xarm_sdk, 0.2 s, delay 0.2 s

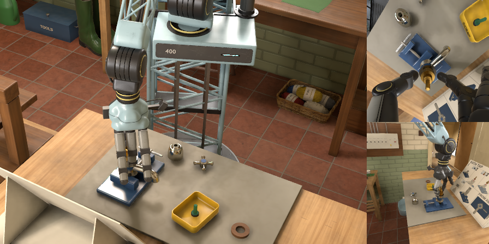R 695 -129 128, 1 0 -100, 96 27 1, 45, tips 0 -35 176, 30 124 157, 0 33 178, -30 123 159. Base. Camera 1825 45 1144, -78 -2 -63, -6 100 4
arm.set_servo_cartesian([694.9, -129.2, 127.6, 179.6, 0.1, 105.6])
arm.set_gripper_position(252)
arm.move_thumb(0.0, -35.3, 175.9)
arm.move_index(30.3, 124.1, 157.4)
arm.move_middle(0.0, 33.2, 177.9)
arm.move_ring(-30.3, 122.7, 158.8)
base.move(0.0, 0.0, 0.0)

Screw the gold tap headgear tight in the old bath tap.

arm.set_servo_cartesian([695.5, -129.7, 127.7, 180.1, 0.2, 150.1])
arm.set_gripper_position(256)
arm.move_thumb(0.0, -35.2, 176.0)
arm.move_index(30.3, 123.8, 157.4)
arm.move_middle(0.0, 34.2, 178.0)
arm.move_ring(-30.3, 124.9, 156.8)
base.move(-0.2, 0.0, 0.0)
